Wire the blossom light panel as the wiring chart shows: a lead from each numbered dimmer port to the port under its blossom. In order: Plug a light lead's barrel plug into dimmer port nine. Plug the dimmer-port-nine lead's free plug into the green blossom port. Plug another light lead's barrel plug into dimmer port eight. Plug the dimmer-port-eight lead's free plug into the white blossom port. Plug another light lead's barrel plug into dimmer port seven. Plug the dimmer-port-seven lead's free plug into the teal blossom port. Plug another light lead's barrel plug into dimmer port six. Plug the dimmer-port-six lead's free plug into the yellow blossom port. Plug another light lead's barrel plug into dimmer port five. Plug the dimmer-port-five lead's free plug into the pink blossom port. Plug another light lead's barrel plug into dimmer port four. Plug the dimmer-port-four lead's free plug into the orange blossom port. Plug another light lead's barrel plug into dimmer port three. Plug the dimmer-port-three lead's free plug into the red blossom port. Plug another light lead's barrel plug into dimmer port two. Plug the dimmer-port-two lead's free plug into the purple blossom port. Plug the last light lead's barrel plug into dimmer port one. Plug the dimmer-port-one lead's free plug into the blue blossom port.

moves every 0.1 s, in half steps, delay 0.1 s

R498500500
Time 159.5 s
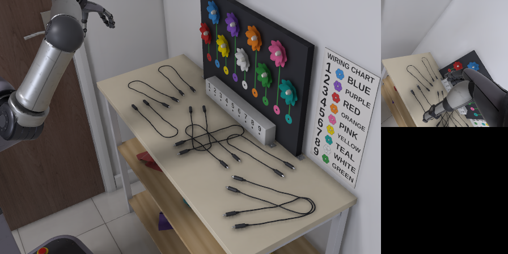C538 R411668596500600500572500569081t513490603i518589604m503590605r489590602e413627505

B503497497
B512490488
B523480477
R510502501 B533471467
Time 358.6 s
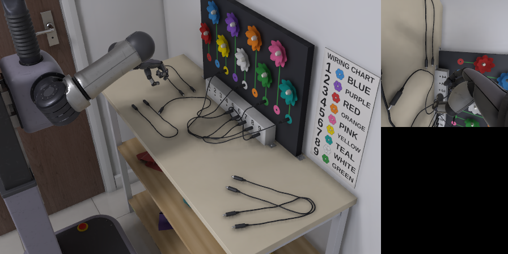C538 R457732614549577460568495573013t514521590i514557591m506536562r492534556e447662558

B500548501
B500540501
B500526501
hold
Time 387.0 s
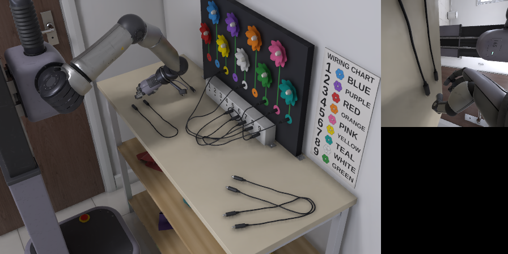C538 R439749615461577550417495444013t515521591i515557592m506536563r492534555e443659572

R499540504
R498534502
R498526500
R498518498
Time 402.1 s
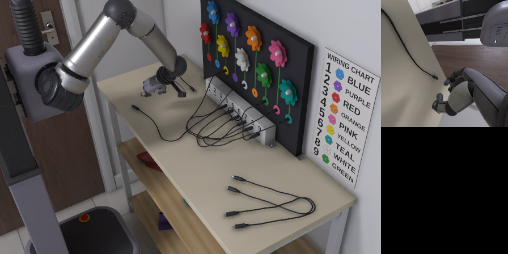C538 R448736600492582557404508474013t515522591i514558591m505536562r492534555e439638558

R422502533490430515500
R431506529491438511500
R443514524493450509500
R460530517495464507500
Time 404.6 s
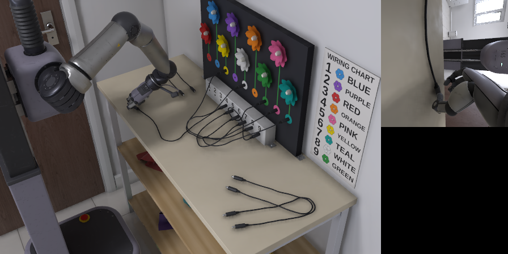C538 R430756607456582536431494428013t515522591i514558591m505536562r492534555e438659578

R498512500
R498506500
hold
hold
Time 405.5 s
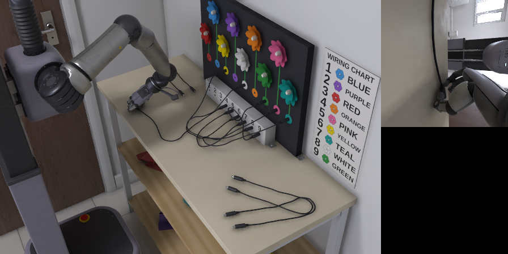C538 R430758608456582536430495428007t513525590i515553592m505536562r492534555e439661578

Ri501495500
Rt501502500i501495500
Rt501502500i501495500
Rt501500500i500499500
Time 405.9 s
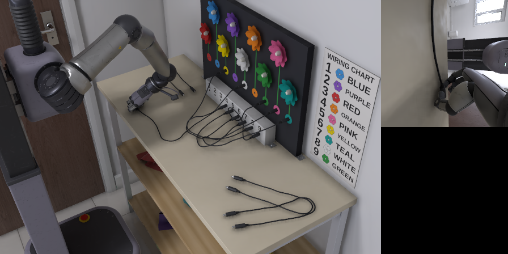C538 R429758607456582536431494428003t514527590i516549592m505536562r492534555e439660578

Rt501503498i501496497m500500498r500500499
Rt501508496i501492495m500500497r500500497
Rt501509496i501491495
R500502500t502509496i502490496m500500497
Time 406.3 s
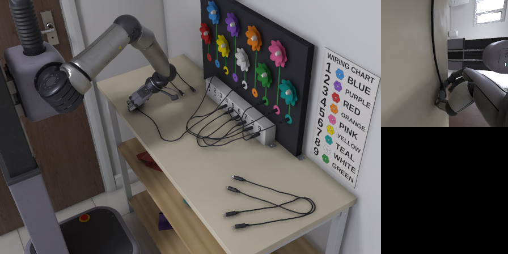C538 R430758608456582536431494428002t514528589i515548591m506536560r492534554e439661578

Rr500500498
Rt502510496m500500497r500500498
Rr500500498
hold
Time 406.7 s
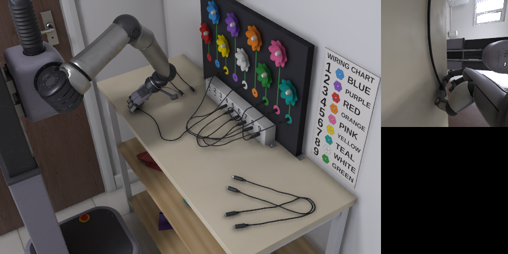C538 R429757608456582536430494428001t514528589i520546590m506536557r492534551e439660578

R504500499m500500497r500500498
R504490499
R502468500
R500444500t503508497i497493496m500501499r500501498
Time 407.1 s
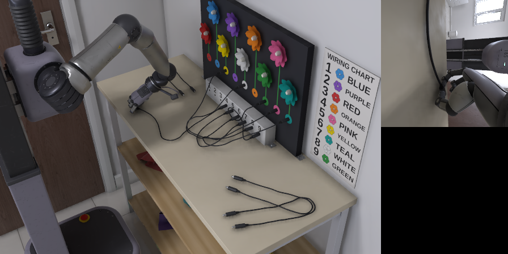C538 R430757607456583536430494428000t514529589i520546591m506536554r492534549e438659577

R500418498500502500500t503504498i496495497m500501499
R505398495500506498500t503503499i496496498m500501499
R515376490502512498500r500501499e475412451
R524368485504518497500i500497498e475408437
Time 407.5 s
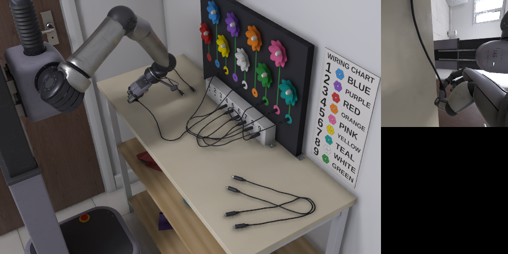C538 R431742607458583537429495430003t515527590i515547592m506538553r492535547e434646573

R541388472505530495500t501506497i501496497
R555422462505542493500t501507497i501495497
R570460452507552491500t500508497i501494497
R580482447507560489500t500505498i500497499
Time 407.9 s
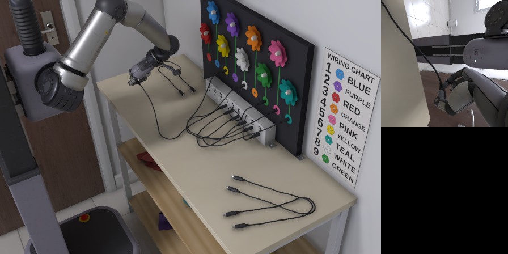C538 R439724602469583547416500445002t516527590i515547591m506538553r492536547e432634560

R583496442506564487500t500506498i501496498
R585500440504564485500t500507497i501494497
R583500442502564484500t501508496
R585500442500564484500t501509496i502492496e504482443
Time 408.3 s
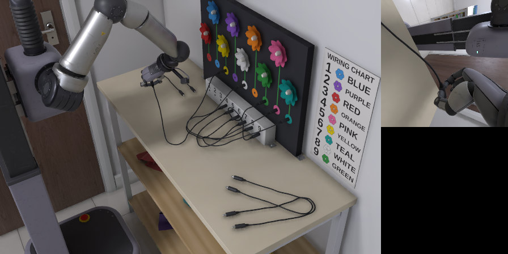C538 R454723593495582557402508480002t515528590i515548592m506538553r492536547e435630549

R585498442498566484500t501510495i502491495
R585500442498566484500
R585498442496566484500t501511494i501489494
R583500444496564484500t501511495
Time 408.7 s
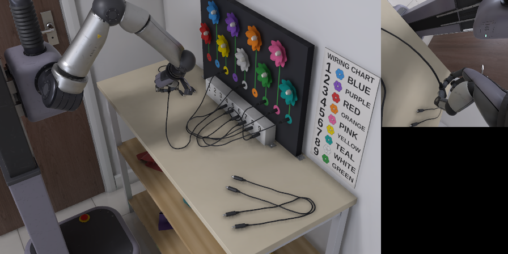C538 R471723583525582552403517519002t515528590i517547592m506538553r492536547e435628541

R583498444494564485500
R585500444492564485500
R585500444490566487500t501510495i502491495e501498490
R588502448490564487500t501511494i502490494e506504497
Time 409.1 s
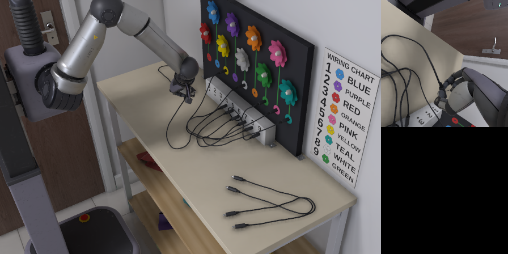C538 R487723572549580534420526553002t515528591i515547592m506538553r492536547e435627539

R593516459488560489500t501510495i502491495e523520507
R601532472489552491500t501511494i501490494e539536521
R604544494491540493500
R600546511495530495500i498490494
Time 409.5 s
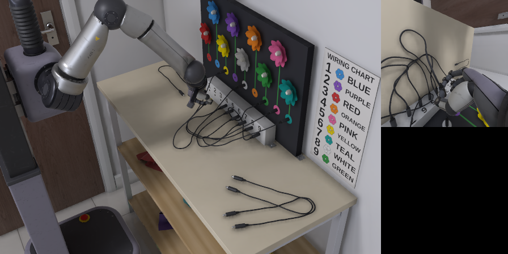C538 R504727564561578510444534575001t514529590i519547592m506538553r492536547e441633541

R588538525497518496500
R573524531497510496500
R554512529
R537504523
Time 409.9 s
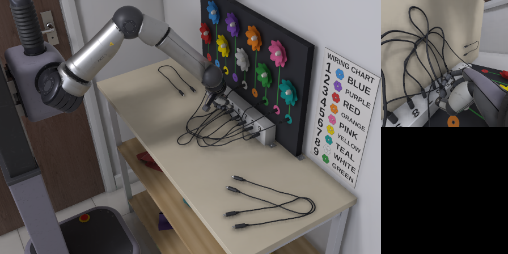C538 R519733567563577501454537581001t514529590i520547592m506538553r492536547e448643547

R520502515t503508496
R507500507t503505498i497493496
Rt503504499i497494497
Ri498495497
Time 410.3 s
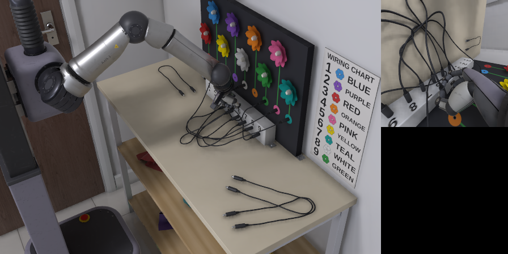C538 R523734570564577501454537580002t515528590i517547592m506538553r492536547e449645549

hold
Ri501496498
R498496502
R505492505502500498500
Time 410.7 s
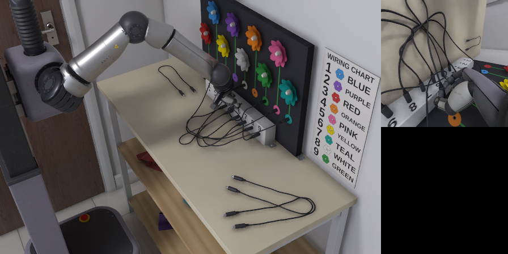C538 R523734570564577501454537580002t516527591i516547592m506538553r492536547e449645549

R516486512
R527480519503498496500
R535474524503498494500
R535474524503498494500
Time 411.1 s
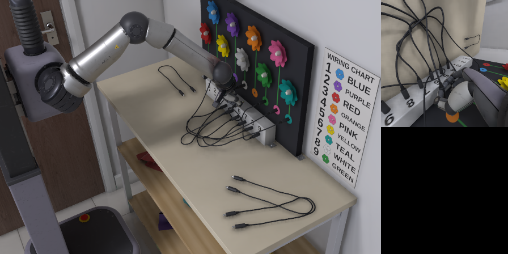C538 R527732572565576502454537581002t517527591i516547592m506538553r492536547e450647549

R533478522503498494500
R524486517
R518492512t499506497
R511494509
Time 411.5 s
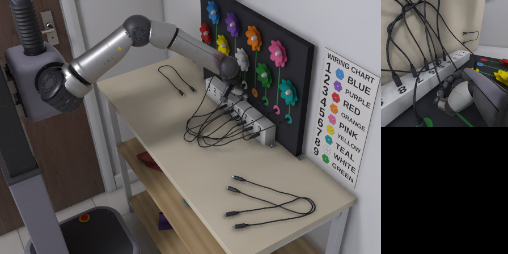C538 R533729575567574504454537581002t516527591i516547592m506538553r492536547e452650551

R509496507
R507498507
R505498505
R505498505
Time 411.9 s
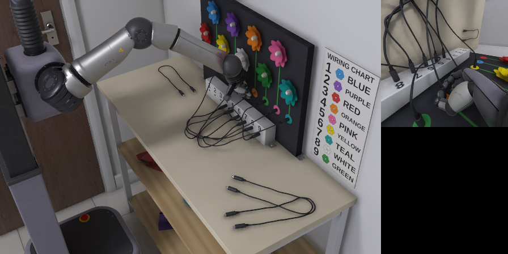C538 R535728576567574504454537581002t515528591i516547592m506538553r492536547e452652551

R505498505
hold
R503496504
hold
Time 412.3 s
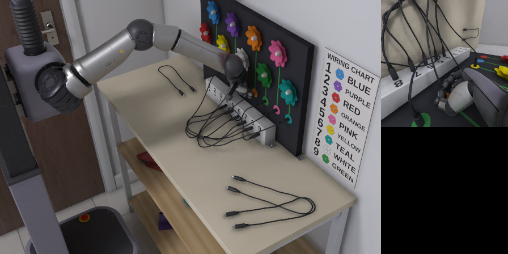C538 R536729577567574504454537581002t515528590i516548592m506538553r492536547e453653551

R499494504t500506497i500493496
Rt501507497i501492496
R499494504t501508496i502491495
Rt501510496i502490495
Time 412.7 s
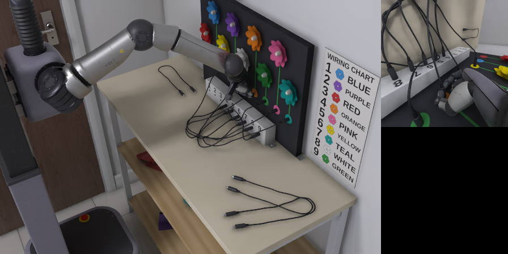C538 R535728577567574504454537581002t516528590i515548592m506538553r492536547e453653552

R498492502t500511495i502490494
Ri501489494
Ri500489493
hold
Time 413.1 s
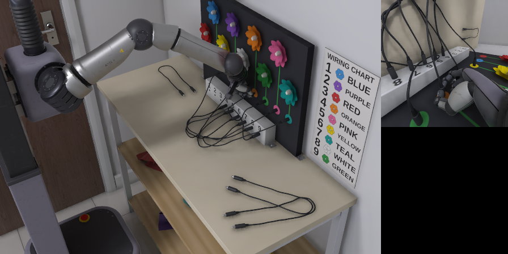C538 R536727577568574504455537581001t516528590i520546592m506538553r492536547e453652552

R497500504
hold
hold
Rt502513493i500488492
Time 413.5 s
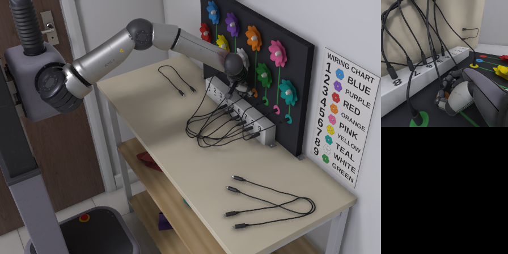C538 R536728577568574504455537581002t515528590i518547592m506538553r492536547e453652552

R499498504t502519489i501483487
R501496504t502520488i502482486
R504494503
R506494503
